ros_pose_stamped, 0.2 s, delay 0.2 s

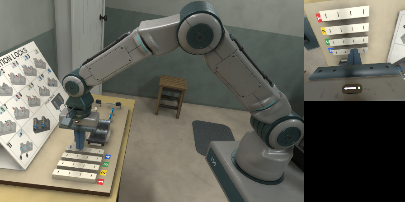R 622 -143 884, 0 0 -100, 98 -22 0, 0. Base. Camera 572 464 1390, -23 -85 -47, -97 19 14
pose: {position: {x: 0.6222, y: -0.1434, z: 0.8839}, orientation: {x: 0.780, y: 0.626, z: -0.003, w: 0.000}}
gripper: {position: 0.0005}
base: {forward: 0.0000, left: 0.0000, turn_left: 0.000}

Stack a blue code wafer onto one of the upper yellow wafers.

pose: {position: {x: 0.5956, y: -0.1786, z: 0.9223}, orientation: {x: 0.780, y: 0.626, z: -0.002, w: 0.001}}
gripper: {position: 0.0000}
